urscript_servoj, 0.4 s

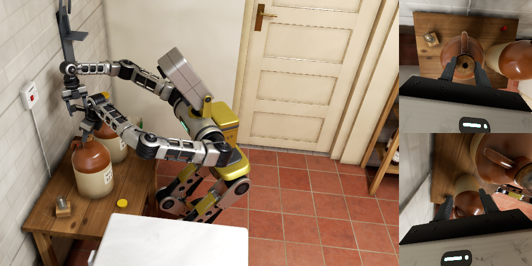R joints 113 47 -96 63 -67 104 -75, 517 -316 943, -2 24 -97, -100 -9 0, 60. L joints 106 -7 -81 57 91 -86 25, 514 -130 935, 26 -22 -94, -66 -75 0, 40. Torso joints 223. Base. Camera 638 1208 1984, -35 -70 -62, -91 41 5
servoj([1.9708, 0.8126, -1.6769, 1.0934, -1.1680, 1.8083, -1.3062]) # right
rq_move(116) # right
servoj([1.8443, -0.1292, -1.4197, 0.9898, 1.5894, -1.4943, 0.4299]) # left
rq_move(162) # left
set_torso([0.223])
set_base([0.000, 0.000, 0.0000])

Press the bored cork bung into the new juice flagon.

servoj([1.9700, 0.8134, -1.6769, 1.0941, -1.1681, 1.8076, -1.3062]) # right
rq_move(101) # left
set_base([0.000, 0.000, -0.0003])
